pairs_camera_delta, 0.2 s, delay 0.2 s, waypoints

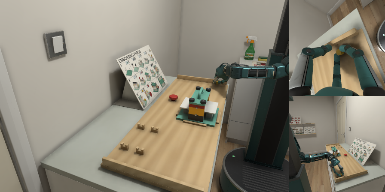R 480 -103 1355, -7 40 92, 9 92 -39, 22, tips 0 -24 152, 15 8 156, -15 9 156. Base. Camera 528, -1 -91 -42

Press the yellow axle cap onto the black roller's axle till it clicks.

position x=-16 y=-16 z=-36 rotation rx=-9.1 ry=+0.4 rz=+3.2 grip=-15 thumb thumb_x=+0 thumb_y=+0 thumb_z=+0 index index_x=-11 index_y=-6 index_z=-5 middle middle_x=+11 middle_y=-7 middle_z=-5 | base forward=-1 left=+0 turn_left=+0.0
